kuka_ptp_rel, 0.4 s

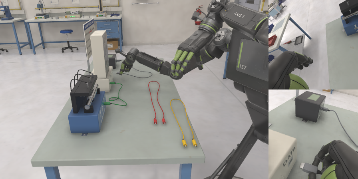R joints 30 39 36 62 -15 -73 75, 415 -774 916, 42 -16 -90, -40 -92 -3, 4, tips 17 33 106, 18 60 108, 6 45 63, -10 42 56, -22 42 51. L joints 109 17 -76 108 76 -103 88, 427 -11 1188, 0 0 -100, -100 0 0, 96, tips 15 12 123, 21 -106 124, 4 -106 125, -13 -107 122, -28 -104 102. Torso joints 455. Base. Camera 885 579 1446, -36 -84 -41, -91 40 -3

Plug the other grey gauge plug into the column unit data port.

R: PTP_REL {A1 2.89, A2 0.46, A3 -2.42, A4 -4.04, A5 -2.59, A6 1.97, A7 2.30}
R: GRIP(0.0)
